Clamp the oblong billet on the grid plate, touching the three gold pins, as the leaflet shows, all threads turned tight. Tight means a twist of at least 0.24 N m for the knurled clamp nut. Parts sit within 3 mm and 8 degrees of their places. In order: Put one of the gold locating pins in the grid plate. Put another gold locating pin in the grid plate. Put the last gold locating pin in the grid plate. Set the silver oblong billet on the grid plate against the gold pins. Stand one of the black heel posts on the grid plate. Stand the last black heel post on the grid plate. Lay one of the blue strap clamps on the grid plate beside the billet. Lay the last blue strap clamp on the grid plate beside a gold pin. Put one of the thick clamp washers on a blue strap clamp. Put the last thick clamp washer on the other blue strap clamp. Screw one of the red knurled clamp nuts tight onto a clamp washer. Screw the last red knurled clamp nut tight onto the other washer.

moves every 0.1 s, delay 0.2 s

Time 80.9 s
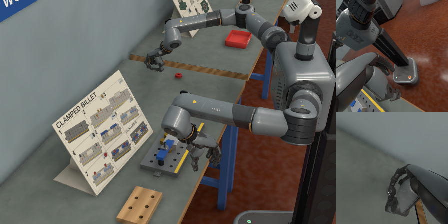C535 R485779742500600501426500568011t517527608i525564610m506545565r487542558e588710743 L529752535500600500412500452050t516487624i527420625m506420624r484420621e588691502

R515491450499494499500
R515491450500493499500
R515491450500493499500
R515491450500494500500
R515491451500494500500
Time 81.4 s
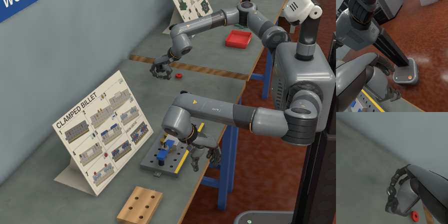C535 R493774715500600501419499559011t517527608i525564610m506545565r487542558e589708743 L529752535500600500412500452050t516487624i527420625m506420624r484420621e588691502

R515491451499493499500e487497493
R515491451499493499500
R515490450500494500500
R514490450500494500500
R514491450500494499500
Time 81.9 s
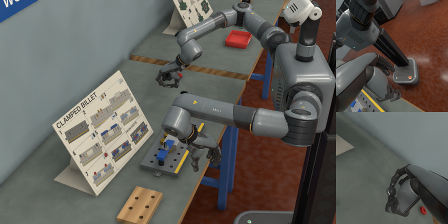C535 R500770687500600501412500548011t517527608i525564610m506545565r487542558e582707740 L529753535500600500412500452050t516487624i527420625m506420624r484420621e588692502

R515492451500494499500
R515491450500493500500
R515491451500493500500
R515493451500494500500
R514502454499494500500
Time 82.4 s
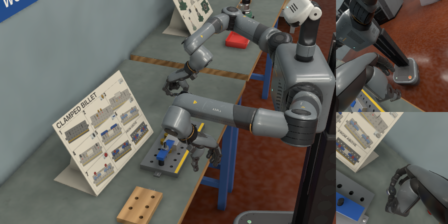C535 R508765660500600501407499538011t517527608i525564610m506545565r487542558e568709731 L529752535500600500412500452050t516487624i527420625m506420624r484420621e588692502

R512511461499495499500
R507516477500497499500
R502515492
R501510500
hold
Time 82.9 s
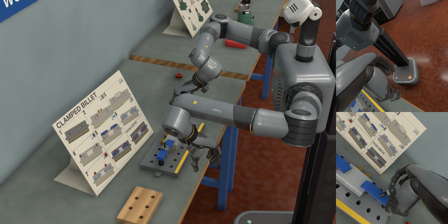C535 R514767638500600501404500529011t517527608i525564610m506545565r487542558e556712718 L529753534500600500412500452050t516487624i527420625m506420624r484420621e588692502

L500500501
hold
R500500499 L500500499
hold
R499501500
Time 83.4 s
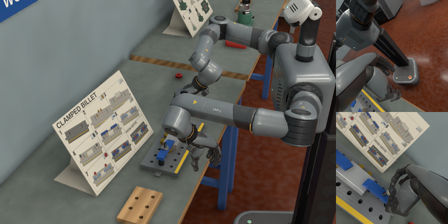C535 R514770638500600501404500529011t517527608i525564610m506545565r487542558e555713718 L529753535500600500412500452050t516487624i527420625m506420624r484420621e588692502

R498504500
R498507500
R499508500
R500510500
R500513500
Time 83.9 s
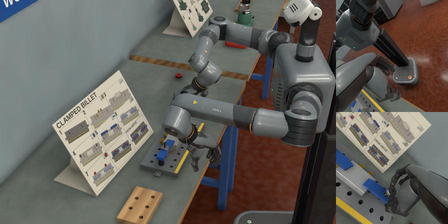C535 R513771638501600501404500529011t517527608i525564610m506545565r487542558e555714717 L529752535500600500412500452050t516487624i527420625m506420624r484420621e588692502

R500514500
R500512500
R500508500
hold
hold
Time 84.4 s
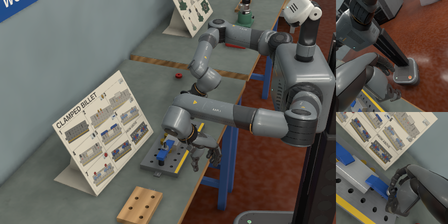C535 R513778638501600501404500528011t517527608i525564610m506545565r487542558e555717717 L529752535500600500412500452050t516487624i527420625m506420624r484420621e588692502

Rt500501500i500496498 L500501508
Ri500499499 L500503519
R500499500t500499500i500501500 L500505533
R500497500t500499500i500501500 L500507545
R500491500t500497500i500502500 L500509552
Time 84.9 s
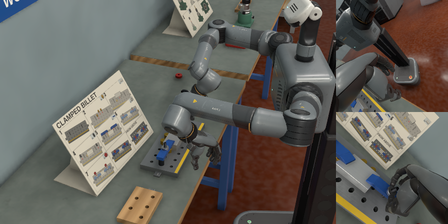C535 R513779637500600501404500528011t517527608i525564610m506545565r487542558e555717717 L529753538500600500412500452050t516487624i527420625m506420624r484420621e586692503

R500483502i500503500 L500509553e477496512
R500471506t501494500i501507500m500499503r500499503 L501508554e475495515
R500464513i501507499m500500506r500499505 L501508554e474498516
R500474530500502500500m500500506r500499506 L500508554e472501518
R500489545500503500500m500500506r500499505 L500508554e471499522
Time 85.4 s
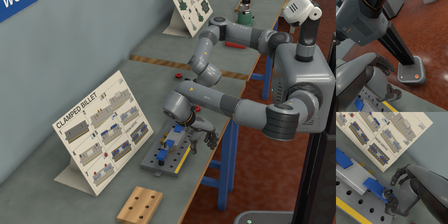C535 R513771638500600501404500529017t517523608i526568610m506544566r487542559e556714718 L529758566500600499412500452050t516487624i527420625m506420624r484420621e575690509

R500500552500503500500r500500504 L500508555e471500525
R500504554500503500500m500500503 L500508555e471501528
R499506553500504499500 L500509554e471503530
R499505551500504499500m500500501 L500509553e473503532
R499505551500503500500 L500508553e475504535
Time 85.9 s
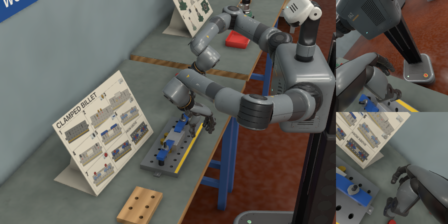C535 R513765662500600501406500533023t517519608i526573609m506544574r487540566e573708735 L530762595500600499412500452050t516487624i527420625m506420624r484420621e559691522

R499506552501503500500 L500508553501499500500e477505537
R500506552500504500500 L500508554e478506540
R500505552500504500500 L499508554e481507542
R499505552500504500500 L499509554e484509543
R499506552500503500500 L499508554e487510545
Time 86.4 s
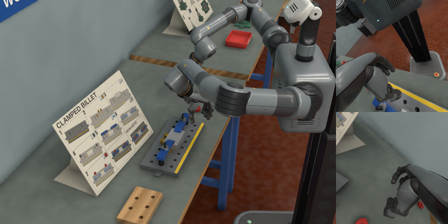C535 R514768690501600501408500539023t517519608i526573609m506544575r487541566e596702745 L530767624501600499412501452050t516487624i527420625m506420624r484420621e545693542

R499506552500503500500 L499508554e490510547
R499505552500504500500 L500508554e494511547
R500505553500504500500 L500509554e497514549
R500505552500504501500 L499511552e501516550
R499506552500504501500 L499517548e504520549
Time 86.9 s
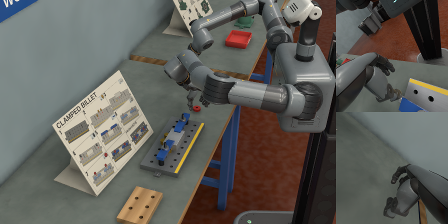C535 R514771719501600501411501545023t517519608i526573609m506544575r487541566e612696746 L531772654501600499412501452050t516487624i527420625m506420624r484420621e539699568

R499508551500503500500 L499523541e507522543
R499515546501503500500 L499524524e505518528
R499521538 L499520508e502512510
R500522521500501500500 L498511500e500505503
R501518506500501500500 L498503499501500500500
